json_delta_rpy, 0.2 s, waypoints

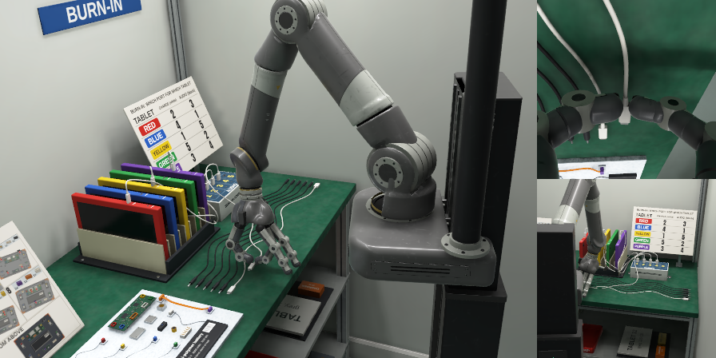R 427 -94 34, -4 26 -97, -98 20 9, 4, tips 0 -15 158, 30 107 170, 0 12 160, -30 107 170. Base. Camera 108 1139 854, 19 -89 -41, -98 -18 -6

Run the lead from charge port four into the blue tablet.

{"arm": {"position": {"x": 0.4, "y": 0.3, "z": 0.8}, "rotation": {"roll": -0.1, "pitch": 0.3, "yaw": 0.3}, "grip": 0.00, "thumb": {"thumb_x": 0.0, "thumb_y": 8.0, "thumb_z": -4.6}, "index": {"index_x": 0.0, "index_y": -7.6, "index_z": 4.6}, "middle": {"middle_x": 0.0, "middle_y": -12.0, "middle_z": -6.5}, "ring": {"ring_x": 0.0, "ring_y": -7.6, "ring_z": 4.6}}, "base": {"forward": 0.1, "left": 0.0, "turn_left": 0.0}}
